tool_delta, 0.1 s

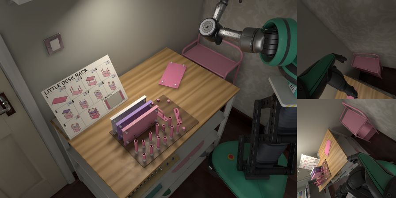R 772 897 1156, -86 13 -50, -26 72 64, 96, tips 15 -12 123, 21 106 124, 4 106 125, -13 107 122, -28 104 102. L 472 625 1319, 0 100 0, 0 0 -100, 96, tips 15 12 123, 24 -105 124, 6 -106 125, -10 -41 66, -22 -39 60. Base. Camera 1152, -1 74 68, 100 1 0

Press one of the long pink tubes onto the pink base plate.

R500501498500500500500t500500500 L500499502500503502500t500500500i500501500m500501500r500500500l501500501 B500500500
